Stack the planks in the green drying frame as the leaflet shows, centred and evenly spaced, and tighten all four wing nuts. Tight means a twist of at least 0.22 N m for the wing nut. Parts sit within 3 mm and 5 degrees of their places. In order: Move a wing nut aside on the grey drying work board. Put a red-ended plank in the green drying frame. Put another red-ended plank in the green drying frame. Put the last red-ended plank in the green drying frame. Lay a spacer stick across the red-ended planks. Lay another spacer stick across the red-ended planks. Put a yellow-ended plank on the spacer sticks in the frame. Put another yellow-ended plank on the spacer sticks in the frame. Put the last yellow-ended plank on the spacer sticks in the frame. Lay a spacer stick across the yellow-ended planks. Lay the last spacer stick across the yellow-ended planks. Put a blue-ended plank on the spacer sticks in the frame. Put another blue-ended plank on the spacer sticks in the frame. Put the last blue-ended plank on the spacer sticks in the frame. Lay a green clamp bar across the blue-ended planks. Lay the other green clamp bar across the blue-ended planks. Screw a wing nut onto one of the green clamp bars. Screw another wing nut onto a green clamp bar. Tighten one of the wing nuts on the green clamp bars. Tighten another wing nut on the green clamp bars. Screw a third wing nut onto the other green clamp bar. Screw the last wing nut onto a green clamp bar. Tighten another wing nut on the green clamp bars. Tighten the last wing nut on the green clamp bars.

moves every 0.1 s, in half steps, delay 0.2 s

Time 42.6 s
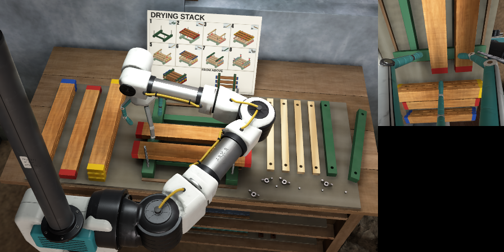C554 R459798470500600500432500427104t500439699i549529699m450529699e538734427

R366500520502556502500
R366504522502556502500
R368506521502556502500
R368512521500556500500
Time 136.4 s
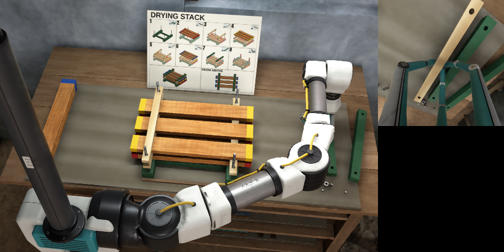C554 R609811471500600500599500489018t500478700i508510697m492510697e569731387

R445378491m505491498
R427392488
R409408486
R391428483
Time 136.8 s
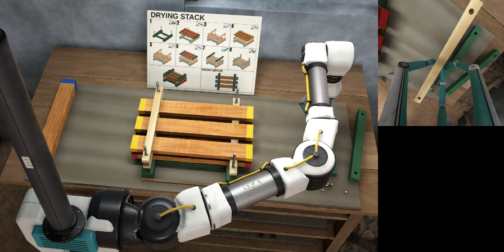C554 R603790470500600500599500490018t500478700i508510697m493510697e570725383

R379446482e507490481
R373466483e504492482
R369482481i496491498m505490497e504496486
R367494480e501500492
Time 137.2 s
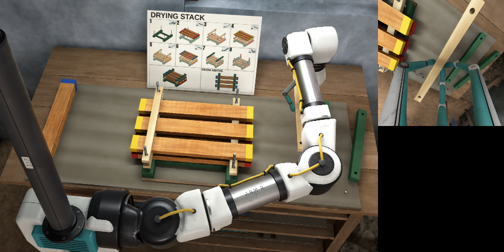C554 R586777468501600500599499490018t500478700i508510697m493510698e571722378

R369498481e500500498
R377500484e499498504
R387500483e497494510
R405500485
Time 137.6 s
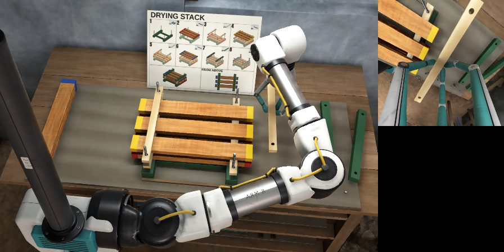C554 R563775465501600500599499490018t500478700i508509697m493510698e572722376

R423502488498498502500
R444504493
R462506495
R478504495500500502500
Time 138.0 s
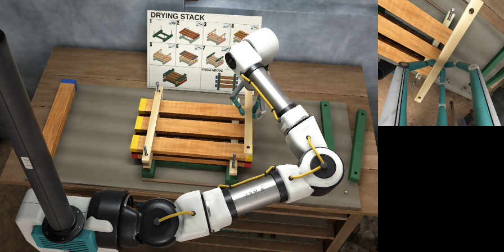C554 R545776463501600500599499490018t500478700i508509697m493510698e571721377

Ri496491497m504489497
hold
hold
hold
